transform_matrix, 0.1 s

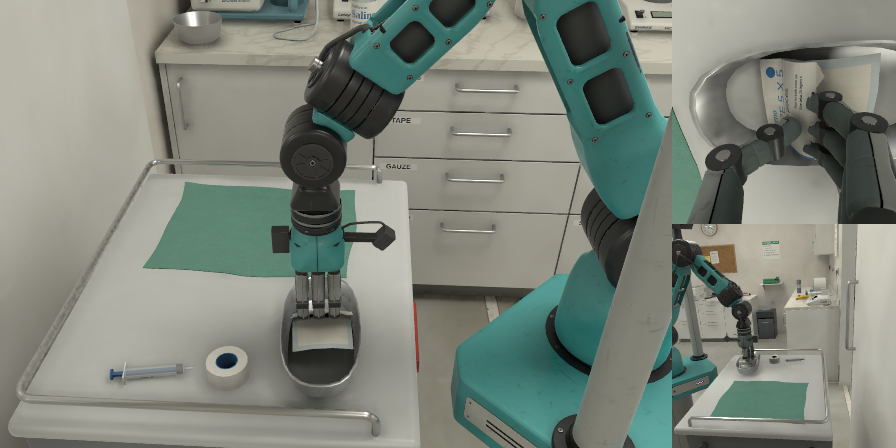R 280 280 960, 0 0 -100, -77 64 0, 0, tips 0 4 116, 19 14 123, 0 15 123, -19 16 123. Camera -222 696 1533, 62 -54 -57, -66 -75 0
matrix: -0.641 -0.767 -0.003 0.280 -0.767 0.641 -0.005 0.280 0.006 -0.001 -1.000 0.960; gripper: 0.000; thumb: 0.000 0.004 0.116; index: 0.019 0.014 0.123; middle: 0.000 0.015 0.123; ring: -0.019 0.016 0.123

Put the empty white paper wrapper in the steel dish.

matrix: -0.641 -0.767 -0.003 0.280 -0.767 0.641 -0.004 0.280 0.005 -0.001 -1.000 0.960; thumb: 0.000 0.003 0.116; index: 0.019 0.015 0.123; middle: 0.000 0.017 0.123; ring: -0.019 0.017 0.123
